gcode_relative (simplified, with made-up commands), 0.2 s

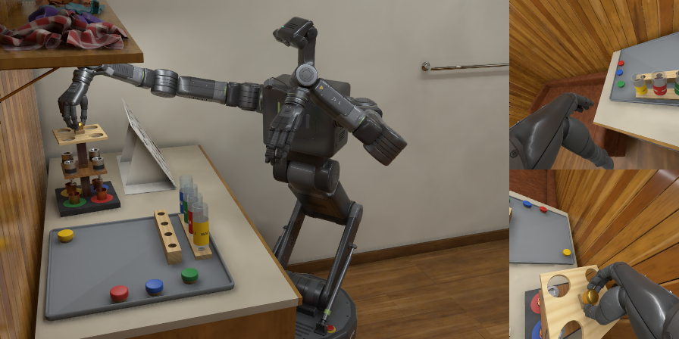R 557 -588 1110, 0 0 -100, 99 16 0, 25, tips 15 24 125, 24 64 126, 6 65 126, -10 40 66, -22 39 59. L 499 149 1135, -1 0 -100, -100 0 1, 96, tips 15 12 123, 21 -106 124, 4 -106 125, -13 -107 122, -28 -104 102. Base. Camera 1766 796 1665, -80 -46 -38, -50 86 1

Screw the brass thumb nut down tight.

T1 G91 G1 X0.5 Y0.6 Z-0.8 A0.1 B0.0 C-0.5 S8.5
T1 M100 (thumb) 1.9 18.0 -4.9
T1 M100 (index) -1.6 -2.8 -2.5
T1 M100 (middle) -0.9 -1.7 -3.3
T1 M100 (ring) 0.0 -0.1 -2.8
T1 M100 (little) 0.8 0.0 -3.0
T2 G91 G1 X0.3 Y0.1 Z-0.2
